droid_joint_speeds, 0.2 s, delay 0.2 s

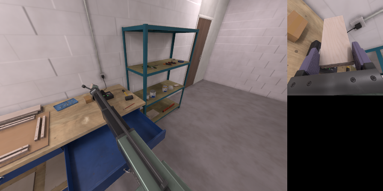R joints 3 227 227 -28 -17 146, 1076 -76 1101, 95 -19 -26, 14 -49 86, 70. Torso joints 678. Base. Camera 24 112 1582, 65 -55 -52, -65 -76 0

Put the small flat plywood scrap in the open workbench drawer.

[-0.01, 0.003, 0.003, -0.10, 0.01, 0.08, 0.34, -0.003, 0.000, 0.000, 0.00]
